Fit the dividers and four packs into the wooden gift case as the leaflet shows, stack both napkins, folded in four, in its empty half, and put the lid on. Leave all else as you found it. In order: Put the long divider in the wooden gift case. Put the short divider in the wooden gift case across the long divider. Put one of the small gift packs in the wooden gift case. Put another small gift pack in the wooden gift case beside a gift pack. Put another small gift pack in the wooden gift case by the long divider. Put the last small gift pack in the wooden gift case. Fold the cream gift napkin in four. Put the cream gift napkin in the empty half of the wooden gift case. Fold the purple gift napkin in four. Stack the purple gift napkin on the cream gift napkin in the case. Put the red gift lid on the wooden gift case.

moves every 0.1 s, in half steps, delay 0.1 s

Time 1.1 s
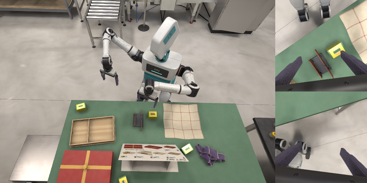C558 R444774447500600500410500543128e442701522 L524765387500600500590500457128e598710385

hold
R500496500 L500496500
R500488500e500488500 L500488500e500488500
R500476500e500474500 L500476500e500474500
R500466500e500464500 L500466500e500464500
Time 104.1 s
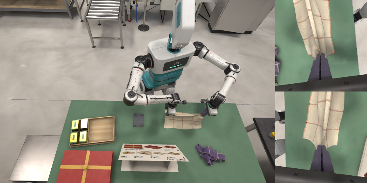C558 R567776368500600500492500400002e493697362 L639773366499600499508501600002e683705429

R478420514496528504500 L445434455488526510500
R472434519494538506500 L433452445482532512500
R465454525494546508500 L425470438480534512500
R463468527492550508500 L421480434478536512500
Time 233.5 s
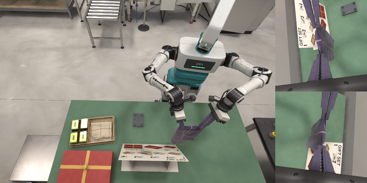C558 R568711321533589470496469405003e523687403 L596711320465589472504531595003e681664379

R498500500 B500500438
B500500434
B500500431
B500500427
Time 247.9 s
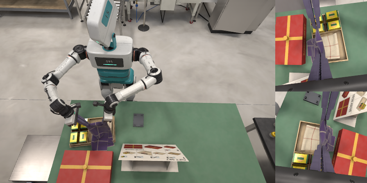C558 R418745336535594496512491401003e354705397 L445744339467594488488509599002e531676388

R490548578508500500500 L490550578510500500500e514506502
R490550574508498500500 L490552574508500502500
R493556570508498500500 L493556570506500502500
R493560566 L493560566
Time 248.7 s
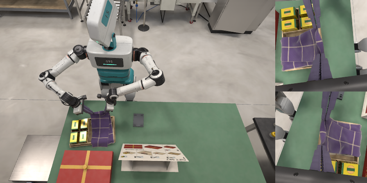C558 R415769368534594503512499401003e336719414 L442769371466594495488501599002e534680387

R493554558 L493554558
R493546556 L493546558
R493536548 L495534548e478502496
R493526538 L495524538e480502496
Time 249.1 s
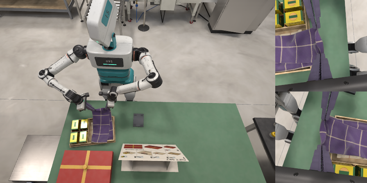C558 R413782380534594503512499401003e330721423 L440782384466594496488500599002e530683386

R498512522 L498512520
R500502506 L500504508
hold
hold
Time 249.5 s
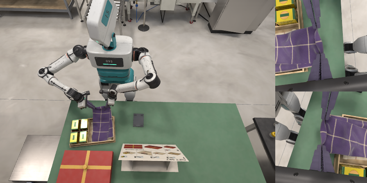C558 R412785386534594504512500401003e328722427 L440785389466594496488500599002e527683385

R500500500
L500500498
R500504502502500500500 L500504500
R498514512506500500500 L498514512506500500500
R498524520508500500500 L498524522510500500500
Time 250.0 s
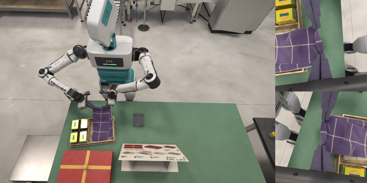C558 R412786386534594505512501401003e328722427 L440786389466594496488499599002e527684385

R498532524510500502500 L498530524510500502500
R496534524510500502500 L498534524510500502500
R498534514 L498534512504500500500
R500530500498500500500 L500532502498500500500
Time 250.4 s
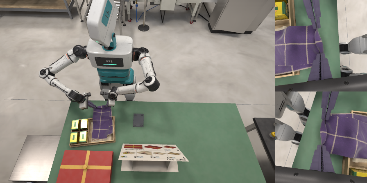C558 R412793391533594511512508401003e329724428 L439793394465594504488492599002e526689384

R500530494494500500500 L500530494494500500500
R500528488490500500500 L502526488492500500500
R500524488490500498500 L502524488490500498500e486512498
R502520490492500498500 L502522490492500498500e488508498
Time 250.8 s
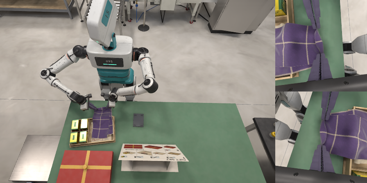C558 R412799389534594507512503401003e329727429 L439799393465594499488497599002e525694383

R500512494 L500512494496500500500e492504500
Re500498498 Le498502500
L502502500
hold
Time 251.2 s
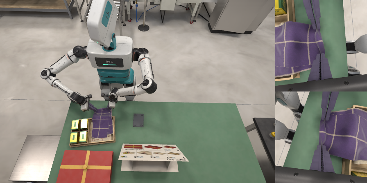C558 R412801388534594504512500401003e329728429 L439801392465594496488500599002e523695383

R500502500
hold
L502502500500500500510
R500500500 L502502500500500498507
L500502500500500498500
hold
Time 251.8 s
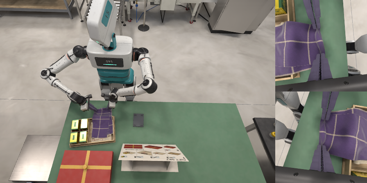C558 R412801388534594504512500401003e329727429 L439801392466594496488500599002e523695383

L500502500
hold
hold
hold
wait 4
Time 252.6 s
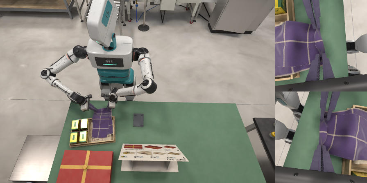C558 R412801388534594504512500401003e329727429 L439801392466594496488500599009e523695383

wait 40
L500500500500500500505
L500498498500500496500
L500494496500500492510
L500492494500500490500
L500494494502500488515
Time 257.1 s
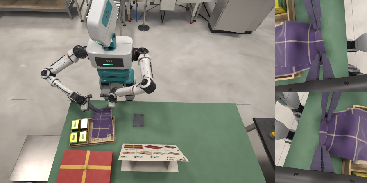C558 R412801388534594504512500401003e329727429 L439800391470595496488500599017e521694382

L500494492502500488500
L498492494500500488504
L500492494500500488500
L500494496502500490500
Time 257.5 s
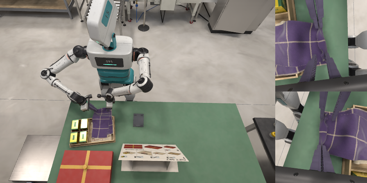C558 R412801388534594504512500401003e329727429 L439799390479598497488500599028e516691382

L500496496502500494500
hold
hold
L500500506500500500508
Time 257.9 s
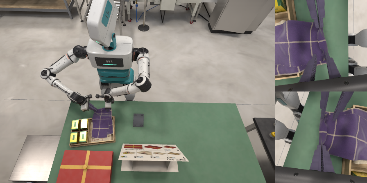C558 R412801388534594504512500401003e329727429 L439798389482598498488500599028e513690383

L500500510500500500514
L502500512
L502500510
L500500506
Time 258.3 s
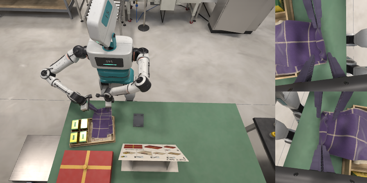C558 R412801388534594504512500401003e329727429 L439798391482598498489500599042e513690383

L500502502
L500510500
L500518500e488506500
L500522500
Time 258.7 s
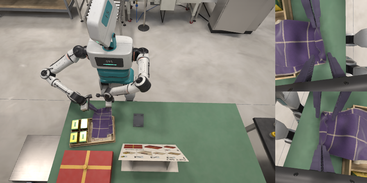C558 R412801388534594504512500401003e329727429 L439800392482598498488500599042e512690383

L500520500
hold
hold
hold
L500502500
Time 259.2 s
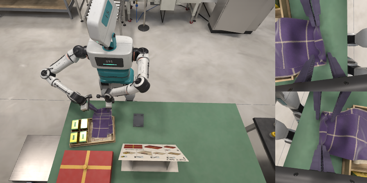C558 R412801388534594504512500401003e329727429 L439803391482598498488500599042e511692382

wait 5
L500504500500502500500
L500504500500502500493
hold
L500502500500502500486
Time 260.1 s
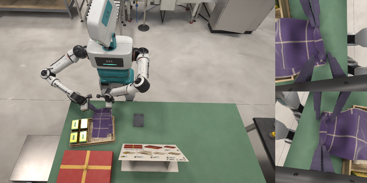C558 R412801388534594504512500401003e329727429 L439803392483598498489500599042e511692382

L500502502
L500502502500502500479
hold
L500502502500502500472
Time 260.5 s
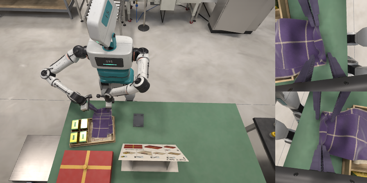C558 R412801388534594504512500401003e329727429 L439803392483598498490501600042e511692382

hold
L500502502500502500490
hold
L500504502500502500494
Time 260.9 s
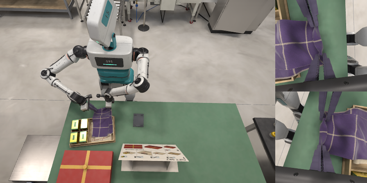C558 R412801388534594504512500401003e329727429 L439803392483598498491501600012e510692382

L500504502500502500494
hold
L502502502
hold
L502504502
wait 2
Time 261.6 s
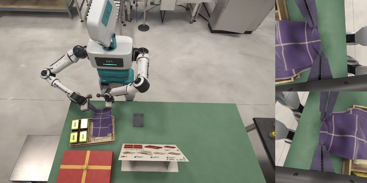C558 R412801388534594504512500401003e329727429 L439803392482598497492501600003e510692382

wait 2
R500478494500500504500 L502482496502500506500
R502456488500498506500 L502460490502498514500
R504438482500498510500 L502444482500494520500
R506430478500498510500 L502436478500494520500
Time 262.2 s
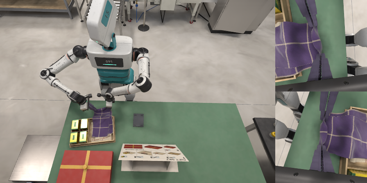C558 R412796387532595504512500401003e329726427 L439799391477597498492500600003e515690383

R505428470500498504500 L503428468500496514500e556464513
R505428462502500496500 L503422460500498508500e544456517
R505430458502502490500 L503418454
R503430456500502490500 L505418450
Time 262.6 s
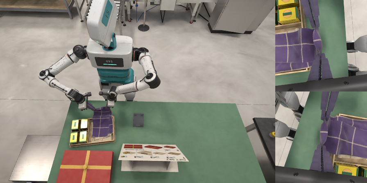C558 R413781380529596504513500401003e332721421 L440783384467594496488500599003e528682386

R505426452500502494500 L505420450
R507424448 L505422448
R507426442 L507424442
R507428438e533464457 L507430436
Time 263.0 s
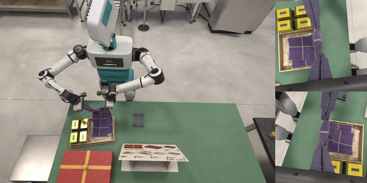C558 R414764370534594505512500401003e335717414 L441765373466594496488500599003e534676389

R507432434 L507434432
R507436430 L507436430
R509438430 L507436430
R509436430 L507436430
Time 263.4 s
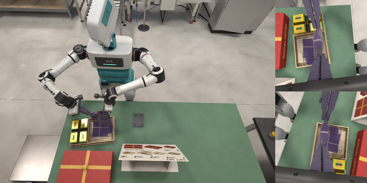C558 R416749355534594505512501401003e344709404 L443749358466594497489499599003e534675389

R509436430496500500500 L507438430498500500500
R507438430492500500500 L507440430494500500500
R507440430486502500500 L507440430488500498500
R507442430480502498500 L507444430480500498500e474474503
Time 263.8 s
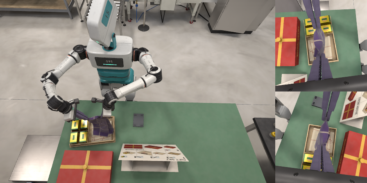C558 R418735340534594503512499401003e357700396 L445735343466594496489501599003e529673389

R507446430474500497500 L507446430474500497500
R509448430468500497500 L507448430468500497500
R509448430466500495500 L507448430466500495500
R507450432466500495500e502480502 L507450432468498495500
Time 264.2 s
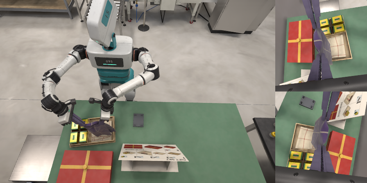C558 R420722325536592486512481403003e363693393 L446723327468592479490519598003e525668390

R505458444470502497500 L505458444472498497500
R505468458478502498500 L505470460478500498500
R502482478488500498500 L502482478
L500494492496500500500
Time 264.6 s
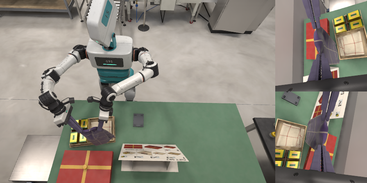C558 R421713312538587467511461409003e364689393 L448714315471587460490539592003e523665391

hold
hold
hold
hold
